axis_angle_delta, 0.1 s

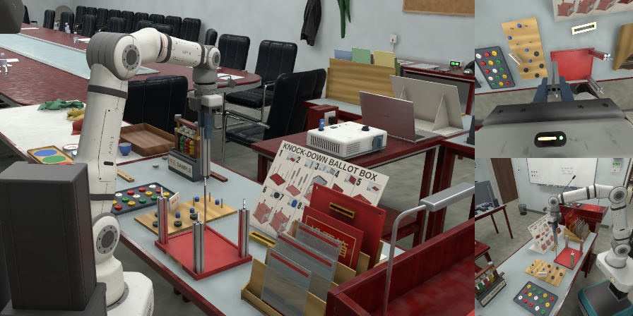R 491 -230 333, 0 0 -100, -79 -61 0, 22. Base. Camera -964 -350 755, 95 1 -32, 2 -100 2

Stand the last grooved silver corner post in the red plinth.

position: 0.0 0.0 -0.2; gripper: 0.0
base: 0.0 0.0 0.0
